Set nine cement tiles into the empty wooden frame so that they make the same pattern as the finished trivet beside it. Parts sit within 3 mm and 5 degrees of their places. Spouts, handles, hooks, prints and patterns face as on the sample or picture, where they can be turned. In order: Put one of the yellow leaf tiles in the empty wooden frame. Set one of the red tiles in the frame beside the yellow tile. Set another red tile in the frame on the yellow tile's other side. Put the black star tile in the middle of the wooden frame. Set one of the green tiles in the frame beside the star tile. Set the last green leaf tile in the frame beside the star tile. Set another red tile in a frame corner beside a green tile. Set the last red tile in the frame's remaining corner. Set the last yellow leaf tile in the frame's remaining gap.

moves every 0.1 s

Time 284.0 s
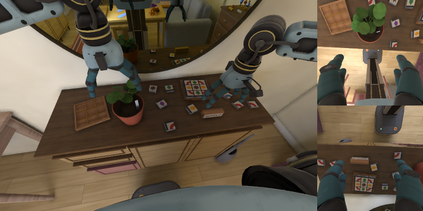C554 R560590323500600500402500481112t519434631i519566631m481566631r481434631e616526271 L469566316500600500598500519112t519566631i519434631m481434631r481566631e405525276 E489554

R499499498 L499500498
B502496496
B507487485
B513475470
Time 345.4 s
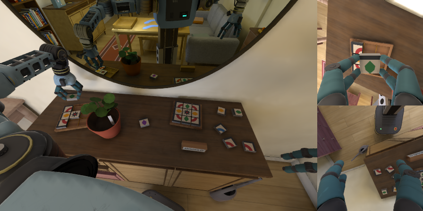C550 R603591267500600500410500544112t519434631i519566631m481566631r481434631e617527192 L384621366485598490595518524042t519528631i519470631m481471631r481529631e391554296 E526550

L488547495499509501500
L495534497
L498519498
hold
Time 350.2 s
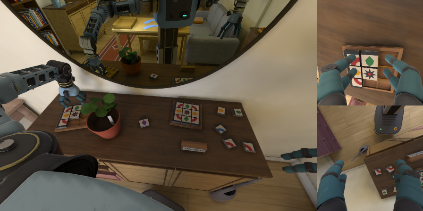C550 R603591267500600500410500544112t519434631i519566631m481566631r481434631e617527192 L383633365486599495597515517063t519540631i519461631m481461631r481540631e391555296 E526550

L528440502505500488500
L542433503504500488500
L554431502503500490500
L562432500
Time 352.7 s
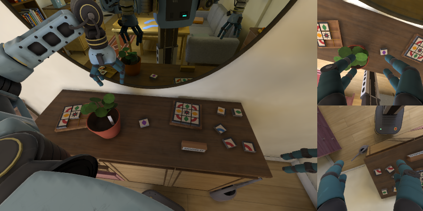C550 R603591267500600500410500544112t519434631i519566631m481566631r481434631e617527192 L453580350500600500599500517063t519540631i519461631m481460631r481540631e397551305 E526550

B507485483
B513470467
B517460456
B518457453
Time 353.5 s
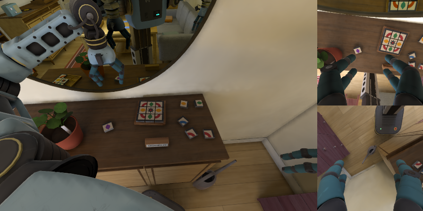C550 R601592267499600500410499544112t519434631i519566631m481566631r481434631e613527192 L451579350499600500599501517063t519540631i519461631m481460631r481540631e392551305 E526550

B516478470
B523467456
L520498501 B525462452
B523465457
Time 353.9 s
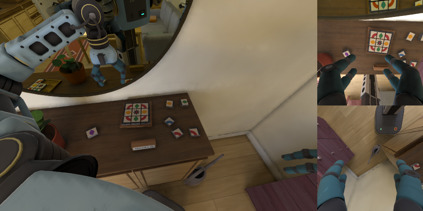C550 R605591266500600500410500544112t519434631i519566631m481566631r481434631e619528191 L455580350500600500599500517063t519540631i519461631m481460631r481540631e400551305 E526550

B516476471
hold
hold
hold
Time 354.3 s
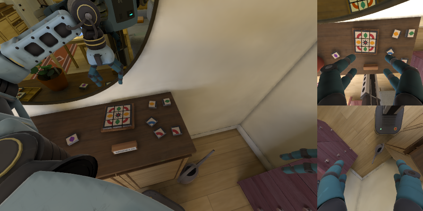C550 R601591267500600500410500544112t519434631i519566631m481566631r481434631e614527192 L451579350500600500599500517063t519540631i519461631m481460631r481540631e394551304 E526550

hold
hold
hold
hold
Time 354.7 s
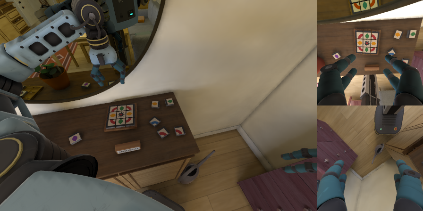C550 R603591267499600500410500545112t519434631i519566631m481566631r481434631e616527191 L454580350500600500599500517063t519540631i519461631m481460631r481540631e397551305 E526550

hold
hold
hold
hold
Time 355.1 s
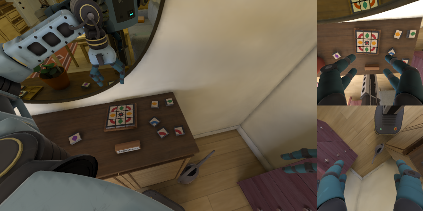C550 R603591267500600500410500544112t519434631i519566631m481566631r481434631e617527192 L453580350500600500599500517063t519540631i519461631m481460631r481540631e398551305 E526550

hold
hold
E504500
E523500
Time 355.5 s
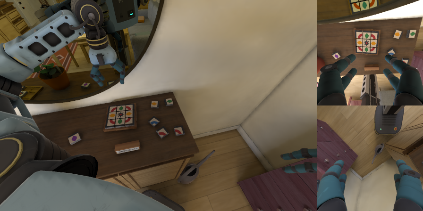C550 R603591266500600500411500545112t519434631i519566631m481566631r481434631e616527191 L454580350500600500599500517063t519540631i519461631m481460631r481540631e397551305 E527550

E554500
E584500
E600500
E596500
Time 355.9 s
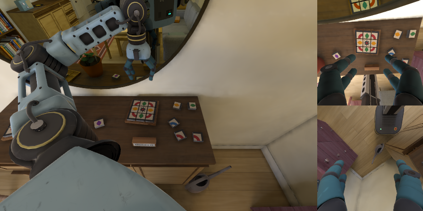C550 R609591235500600500427500569112t519434631i519566631m481566631r481434631e600527160 L490580359500600500599500487063t519540631i519461631m481460631r481540631e423551332 E543550

E572500
hold
hold
hold
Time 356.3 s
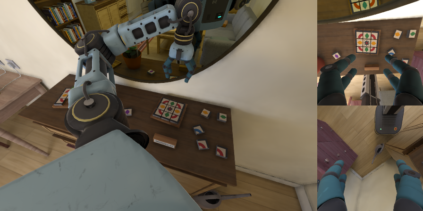C550 R607591209500600500446500584112t519434631i519566631m481566631r481434631e580527138 L522580358500600500593500464063t519540631i519461631m481460631r481540631e450551348 E557550

hold
hold
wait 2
L505504498500504500500
L514511497500510500500
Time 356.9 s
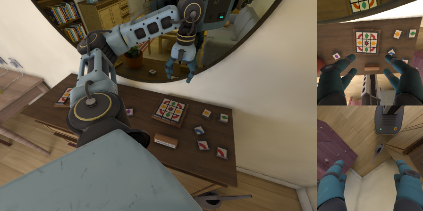C550 R607591208500600500447500585112t519434631i519566631m481566631r481434631e580527137 L523580357500600500592500461063t519540631i519461631m481460631r481540631e451551348 E558550

L530522495500520500500
L545533494500529500500
L558543492500538500500
L566550490500543499500
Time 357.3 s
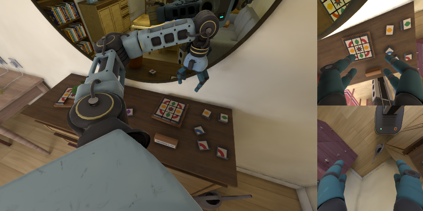C550 R607591208500600500447500585112t519434631i519566631m481566631r481434631e580527137 L538591356499600499575500433063t519540631i519461631m481460631r481540631e462553351 E558550

L571553489501547499500
L572554489501548499500
L573555489501549499500
L573555489501549498500
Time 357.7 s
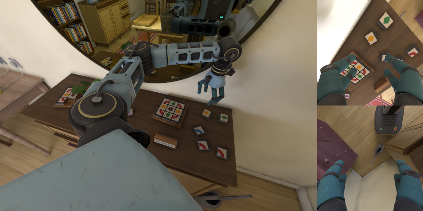C550 R607591208500600500447500585112t519434631i519566631m481566631r481434631e579527137 L562609353498600499530500405063t519540631i519461631m481460631r481540631e483559351 E558550

L572555489501548498500
L570553489501546498500
L561547490501541498500
L550540492501534498500
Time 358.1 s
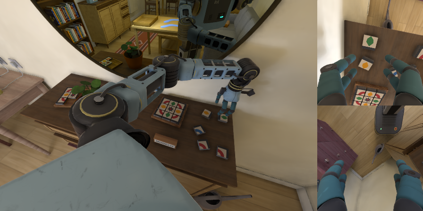C550 R607591208500600500447500585112t519434631i519566631m481566631r481434631e579527137 L583626349499600499480499402063t519540631i519461631m481460631r481540631e506565342 E558550

L533531495501523498500
L518524497501513498500
L507516499
L502511500501503499500
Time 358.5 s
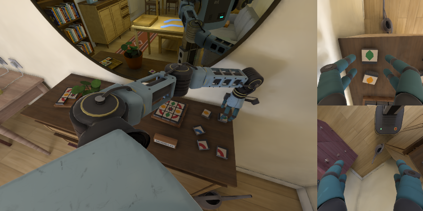C550 R607591208500600500447500585112t519434631i519566631m481566631r481434631e579527137 L590634349500600500465500406063t519540631i519461631m481460631r481540631e515568335 E558550

L500506500
L499503500
hold
hold
hold
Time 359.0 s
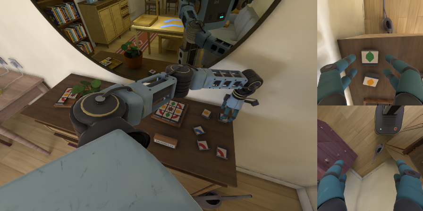C550 R607591208500600500447500585112t519434631i519566631m481566631r481434631e579527137 L591635349500600500464500407063t519540631i519461631m481460631r481540631e516569334 E558550

hold
hold
L497499501
hold
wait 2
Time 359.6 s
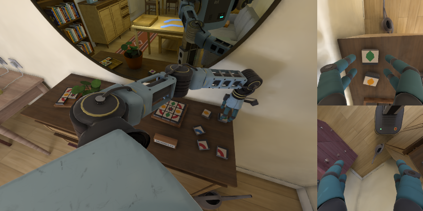C550 R607591208500600500447500585112t519434631i519566631m481566631r481434631e579527137 L590635349500600500464500407063t519540631i519461631m481460631r481540631e515569334 E558550

hold
L498510500499499500500t500495500i500505500m500505500r500495500
L499520500
L499524500t500495500i500505500m500505500r500495500
L499522500500499499500t500495500i500505500m500505500r500495500
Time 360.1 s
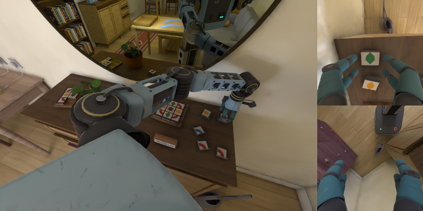C550 R607591208500600500447500585112t519434631i519566631m481566631r481434631e579527137 L590640349500600499465499406055t519535631i519465631m481464631r481536631e517571333 E558550

L498515500t500495500i500505500m500505500r500495500
L498507500t500495500i500505500m500505500r500495500
Lt500495500i500505500m500505500r500495500
Lt500495500i500505500m500505500r500495500
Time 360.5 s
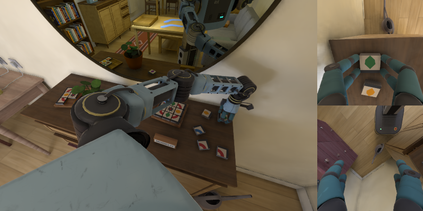C550 R607591208500600500447500585112t519434631i519566631m481566631r481434631e579527137 L590644349500600500466500406044t519530631i519469631m481469631r481531631e517572332 E558550

Lt500499500i500501500m500501500r500499500
Lt500496499i500508498m500508498r500493498
Lt500492498i500515497m500514497r500486497
Lt500489497i500519495m500518495r500483495
Li500518496m500517496r500483496
hold
Lt500490498
hold
L498497500
L498491500
L494481500
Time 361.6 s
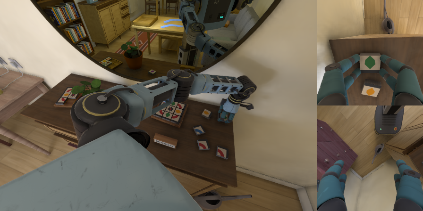C550 R607591208500600500447500585112t519434631i519566631m481566631r481434631e579527137 L590643349500600500466500406042t519529630i519471631m481471631r481529631e516572332 E558550

L486470501
L469462503
L446460507
L433463509500500501500
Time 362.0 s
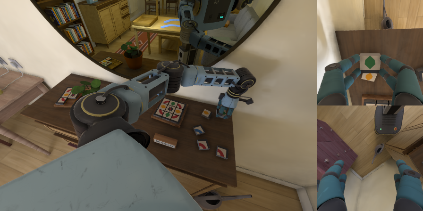C550 R607591208500600500447500585112t519434631i519566631m481566631r481434631e579527137 L582633350501600500466500406042t519529630i519471631m481471631r481529631e506568341 E558550

L433470508
L448480506
L470489503
hold
